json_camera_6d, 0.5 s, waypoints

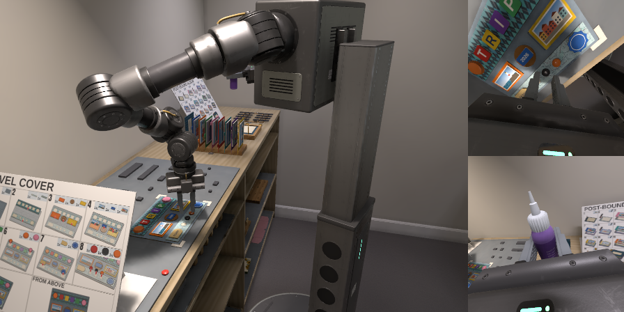R -22 -361 1550, -99 13 7, 1 -38 92, 32. L -146 163 1070, 0 92 38, 97 -10 23, 24. Base. Camera 1467, 0 -93 -38
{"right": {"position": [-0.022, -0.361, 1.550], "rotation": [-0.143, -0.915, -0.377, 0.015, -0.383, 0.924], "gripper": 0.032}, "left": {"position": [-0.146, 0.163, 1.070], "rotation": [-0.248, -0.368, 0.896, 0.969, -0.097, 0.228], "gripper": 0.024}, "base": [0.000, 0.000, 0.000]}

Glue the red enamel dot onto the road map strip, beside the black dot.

{"right": {"position": [-0.021, -0.361, 1.551], "rotation": [-0.143, -0.915, -0.377, 0.015, -0.383, 0.924], "gripper": 0.000}, "left": {"position": [-0.146, 0.143, 1.061], "rotation": [-0.250, -0.364, 0.897, 0.968, -0.103, 0.227], "gripper": 0.024}, "base": [0.000, 0.000, -0.001]}
